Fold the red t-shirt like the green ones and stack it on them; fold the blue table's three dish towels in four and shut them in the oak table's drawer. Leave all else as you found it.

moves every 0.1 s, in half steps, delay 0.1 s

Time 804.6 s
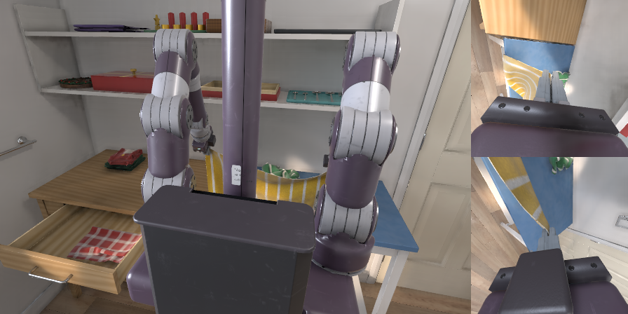C525 R588608454523573565516432571002e563508383 L471604490506577563523437574006e464507411

R508440485490500501500 L494458460496498499500
R505456484490500501500 L493470458
R504472480490500501500 L494480454497498499500
R502488466488500502500 L491492446492498501500
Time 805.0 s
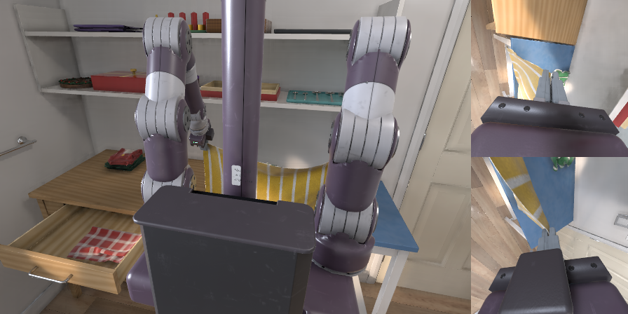C525 R589597451522578559516437576002e559502372 L470597481505578562522439576006e463502399

R497498451486500502500 L489500440488500502500
R491508433486500502500 L489508432486500502500
R488514424486502502500 L488512430486500502500
R492512448 L492510454
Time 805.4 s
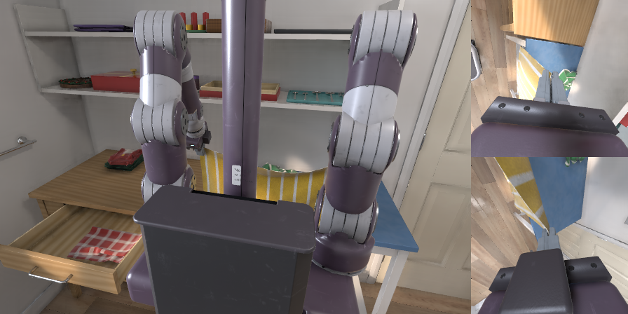C525 R588597440522583552517445582002e557501365 L468597468504583556522445581006e462500389

R498506480494500502500
L500502500
hold
L500500500498500501500
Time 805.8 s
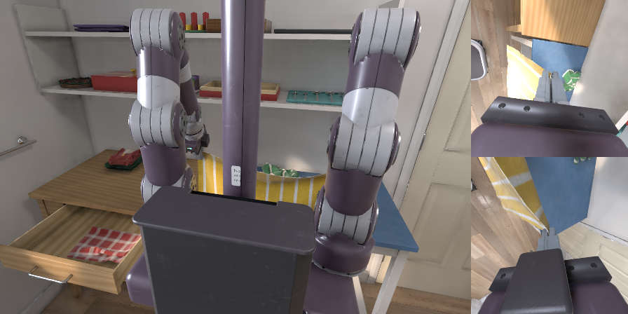C525 R588599435521585548517448584002e556500362 L467598464504584554523447582006e462499386

L499498498
hold
R499498498
hold
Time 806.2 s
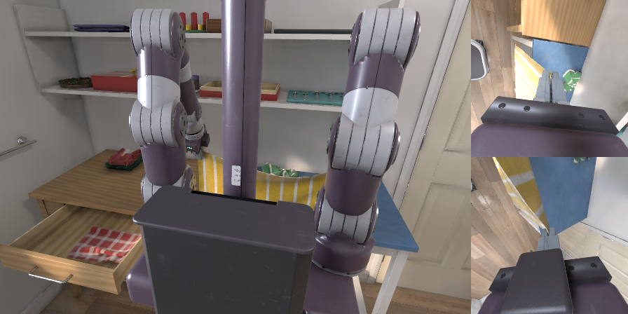C525 R588599435521585549517448584002e556500362 L467598464503585553523448582006e462499386

hold
L500500500
hold
hold
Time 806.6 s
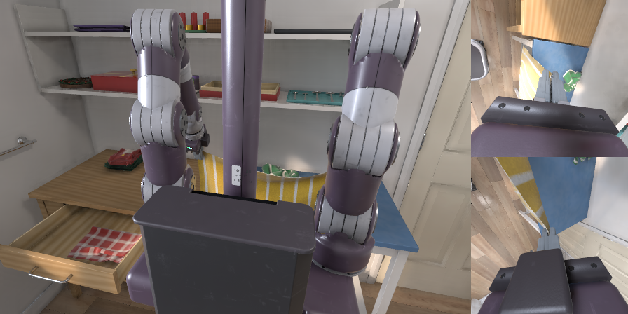C525 R588599435521585549517448584002e556500362 L467598464503585553523448582006e462499387

hold
hold
hold
B500497500
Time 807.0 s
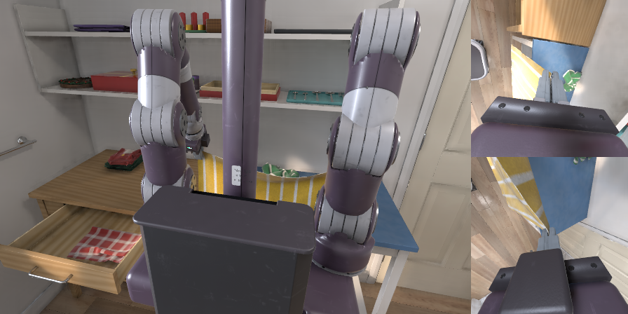C525 R588599435521585549517448584002e556500362 L467598464503585553523448582006e462499387

B500488500
R504500499 B500476500
B500464499
B500453499
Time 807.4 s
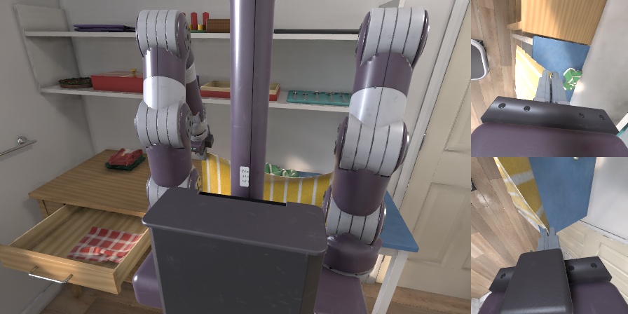C525 R593598434521585548517448584002e561500361 L473599463504585553522448582006e467499385

B500445499
B500439500
L502500499 B500436500
B500436499
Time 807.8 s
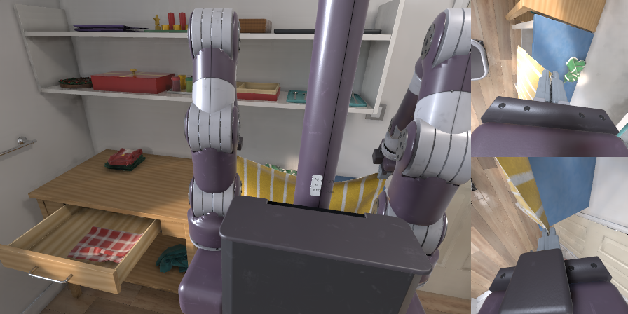C525 R615599429521585548518448584002e583500355 L495598458504585553523448582006e489499380

B500439499
B500444499
B500451499
B501461500
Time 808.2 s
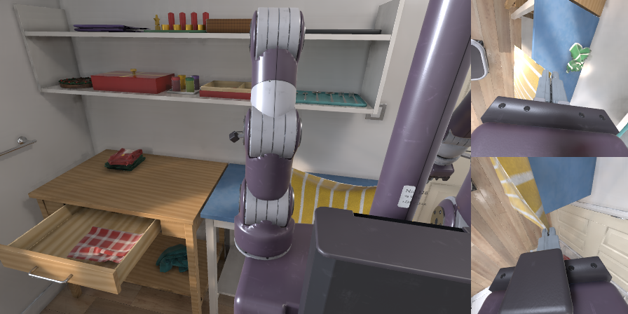C525 R644599421521585548518448583002e609500349 L524598451503585553523448582006e515500374

B501472500
B500485500
hold
hold
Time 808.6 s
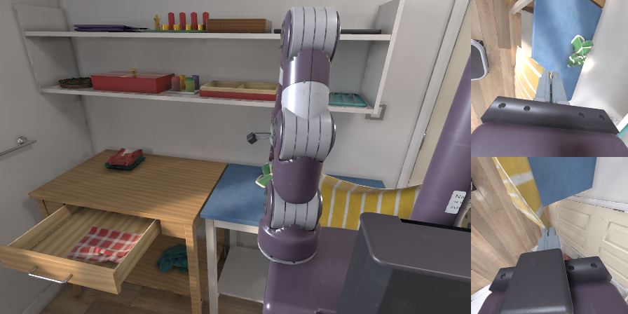C525 R655599419521585548518448583002e621500346 L534598449503585553523448582006e528500372

hold
hold
hold
hold
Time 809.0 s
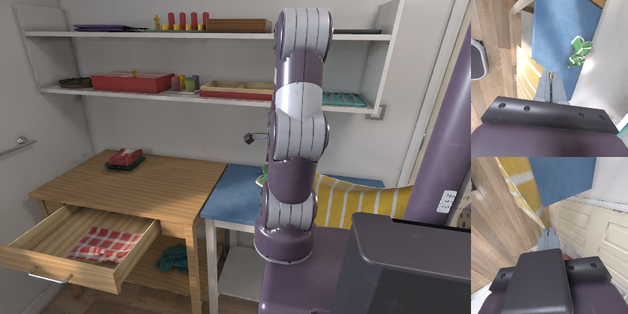C525 R653599419521585548518448584002e621500346 L533599449504585553523448582006e527500371

hold
hold
hold
hold
